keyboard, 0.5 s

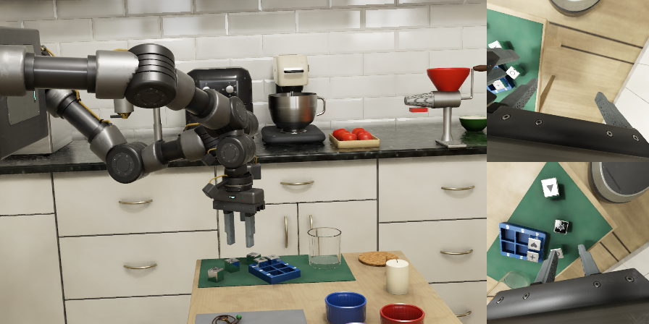R -24 438 1395, 0 100 0, -85 0 52, 40. L -14 401 1526, 0 100 0, -2 0 100, 110. Camera 496, -1 18 98, 100 4 0

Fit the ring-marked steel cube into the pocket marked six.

R> d9 r2 s2 q28
